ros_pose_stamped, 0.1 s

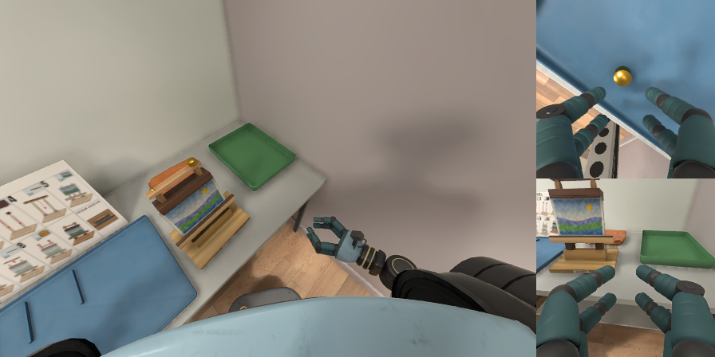R 295 -184 167, 71 67 -21, 68 -73 0, 22, tips 19 -19 131, 19 19 131, -19 19 131, -19 -19 131. L 52 511 69, -2 -18 -98, 99 -12 1, 43, tips 18 29 131, 19 -30 131, -19 -29 131, -19 29 131. Base. Camera 122 -11 697, 58 -10 -81, -17 -99 0
right_pose: {position: {x: 0.2954, y: -0.1837, z: 0.1665}, orientation: {x: -0.725, y: -0.286, z: -0.583, w: 0.231}}
right_gripper: {position: 0.0219}
right_thumb: {thumb_x: 0.0186, thumb_y: -0.0189, thumb_z: 0.1306}
right_index: {index_x: 0.0186, index_y: 0.0192, index_z: 0.1309}
right_middle: {middle_x: -0.0186, middle_y: 0.0193, middle_z: 0.1311}
right_ring: {ring_x: -0.0186, ring_y: -0.0191, ring_z: 0.1308}
left_pose: {position: {x: 0.0525, y: 0.5109, z: 0.0688}, orientation: {x: 0.747, y: 0.659, z: -0.066, w: 0.062}}
left_gripper: {position: 0.0426}
left_thumb: {thumb_x: 0.0182, thumb_y: 0.0293, thumb_z: 0.1312}
left_index: {index_x: 0.0186, index_y: -0.0295, index_z: 0.1307}
left_middle: {middle_x: -0.0186, middle_y: -0.0290, middle_z: 0.1306}
left_ring: {ring_x: -0.0186, ring_y: 0.0290, ring_z: 0.1306}
base: {forward: 0.0000, left: 0.0000, turn_left: 0.000}

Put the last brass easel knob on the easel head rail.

right_gripper: {position: 0.0221}
right_thumb: {thumb_x: 0.0186, thumb_y: -0.0190, thumb_z: 0.1306}
right_index: {index_x: 0.0186, index_y: 0.0191, index_z: 0.1316}
right_middle: {middle_x: -0.0186, middle_y: 0.0194, middle_z: 0.1313}
right_ring: {ring_x: -0.0186, ring_y: -0.0186, ring_z: 0.1309}
left_pose: {position: {x: 0.0518, y: 0.5099, z: 0.0642}, orientation: {x: 0.747, y: 0.659, z: -0.066, w: 0.062}}
left_gripper: {position: 0.0390}
left_thumb: {thumb_x: 0.0182, thumb_y: 0.0273, thumb_z: 0.1312}
left_index: {index_x: 0.0186, index_y: -0.0265, index_z: 0.1307}
left_middle: {middle_x: -0.0186, middle_y: -0.0270, middle_z: 0.1306}
left_ring: {ring_x: -0.0186, ring_y: 0.0270, ring_z: 0.1306}
base: {forward: 0.0000, left: -0.0001, turn_left: 0.000}
